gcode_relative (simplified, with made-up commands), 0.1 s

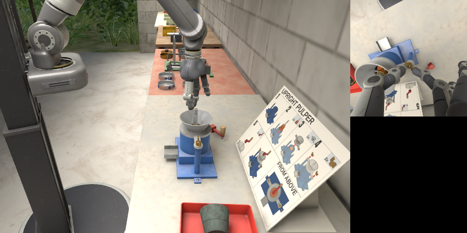R 517 -278 181, -2 -9 -100, 72 69 -7, 15, tips 0 -19 175, 30 121 160, 0 19 177, -30 117 164. Camera 78 -1076 623, 36 80 -48, 91 -41 0

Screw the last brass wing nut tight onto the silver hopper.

G91 G1 X0.4 Y0.1 Z0.3 A0.0 B0.0 C0.0 S5.5
M100 (thumb) 0.0 5.6 -3.5
M100 (index) 0.0 -2.5 2.4
M100 (middle) 0.0 -8.6 -4.2
M100 (ring) 0.0 -1.6 2.0
